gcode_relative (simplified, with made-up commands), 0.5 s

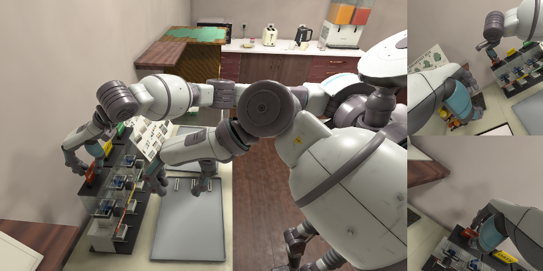R 976 -39 370, 5 0 -100, 98 -18 4, 21, tips 21 36 153, 33 78 155, 8 78 154. L 716 187 492, 16 -3 -99, -97 20 -16, 50, tips 21 -23 153, 34 -93 154, 9 -93 154. Base. Camera 727 517 867, -15 -79 -59, -98 18 1

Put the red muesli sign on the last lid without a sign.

T1 G91 G1 X-5.9 Y1.7 Z26.5
